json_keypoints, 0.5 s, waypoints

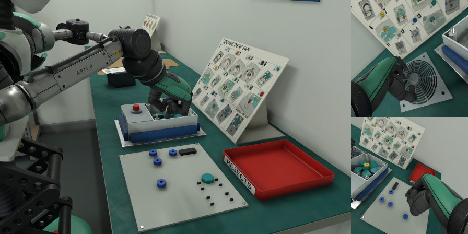R 460 -285 165, -3 28 -96, 100 8 -1, 0, tips 21 44 80, 17 47 124, 6 43 75, -10 40 66, -22 39 60. L 592 185 21, -1 0 -100, -100 2 1, 30, tips 16 -16 107, 16 -78 108, 6 -43 74, -10 -40 66, -22 -39 59. Base. Camera 288 -856 433, 29 86 -42, 95 -31 2
{"right": {"points": [463.8, -318.1, 280.4, 450.1, -285.3, 165.3, 470.0, -283.7, 165.2], "thumb": [21.0, 44.3, 80.1], "index": [17.3, 47.1, 124.3], "middle": [5.8, 43.4, 74.8], "ring": [-9.7, 39.9, 66.3], "little": [-22.5, 39.0, 59.9]}, "left": {"points": [593.1, 185.8, 140.7, 566.4, 185.9, 21.0, 616.9, 184.9, 20.4], "thumb": [15.9, -15.5, 107.2], "index": [15.8, -78.5, 107.5], "middle": [6.1, -43.5, 74.3], "ring": [-9.9, -40.2, 65.8], "little": [-21.5, -39.4, 59.5]}, "base": [0.0, 0.0, 0.000]}

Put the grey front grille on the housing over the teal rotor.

{"right": {"points": [466.2, -336.5, 282.1, 451.4, -302.6, 167.6, 471.3, -300.5, 167.4], "thumb": [21.4, 44.2, 80.9], "index": [16.9, 48.5, 125.0], "middle": [6.1, 43.4, 75.7], "little": [-22.4, 38.7, 60.1]}, "left": {"points": [593.3, 186.2, 140.3, 566.7, 186.2, 20.5, 617.6, 185.3, 20.1], "thumb": [15.8, -15.5, 107.1], "index": [15.6, -78.9, 108.2], "middle": [6.2, -43.3, 73.4], "ring": [-9.9, -40.2, 65.2], "little": [-20.9, -39.5, 58.9]}, "base": [0.1, 0.1, 0.000]}
